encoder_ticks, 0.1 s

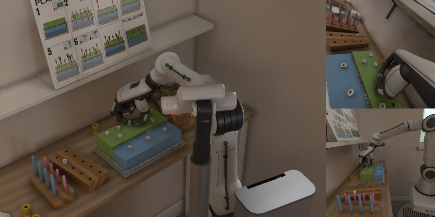R joints 5 1 105 -121 -68 124, 579 93 78, 3 4 -100, 60 80 5, 2, tips 24 50 154, 26 81 157, 10 64 89, -14 60 80, -31 60 72. Torso joints 301. Base. Camera -924 670 1292, 74 -35 -58, -43 -90 0
2103,2058,3240,669,1273,3455,2,24,50,154,26,81,157,10,64,89,-14,60,80,-31,60,72,301,0,0,2048

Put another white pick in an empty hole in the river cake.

2103,2058,3240,669,1273,3455,4,24,48,154,25,83,157,10,64,90,-14,61,79,-30,59,73,301,0,0,2048
